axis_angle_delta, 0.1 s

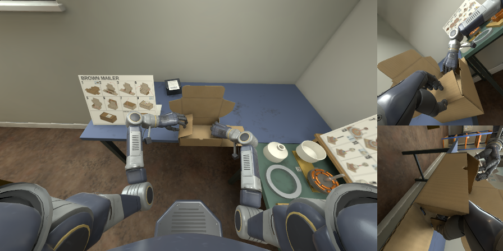R 554 -171 803, 75 -11 -65, 16 99 1, 0, tips 7 36 124, 22 47 125, 5 49 123, -12 49 123, -28 49 109. L 509 48 882, 23 -43 -87, -19 86 -47, 30, tips 16 -32 124, 21 -71 125, 4 -82 125, -12 -90 122, -28 -91 108. Base. Head 0 53. Camera 104 1 1433, 61 0 -79, 0 -100 0

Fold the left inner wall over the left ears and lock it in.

right position: 0.0 0.1 -1.2; rotation: -0.26 -0.57 0.78 0.6; gripper: 0.0; thumb: 1.2 3.8 -1.9; index: -0.3 -1.8 -0.9; middle: 0.0 -0.4 -0.3; ring: 0.1 -0.5 -0.3; little: 0.1 -0.1 0.0
left position: 1.4 -1.1 -1.2; rotation: 0.59 -0.27 -0.76 9.2; gripper: 4.5; thumb: -0.1 1.4 0.0; index: 0.0 -0.5 0.0; middle: 0.0 0.6 0.0; ring: 0.0 1.3 0.0; little: 0.0 1.2 0.1
base: 0.0 0.0 0.0
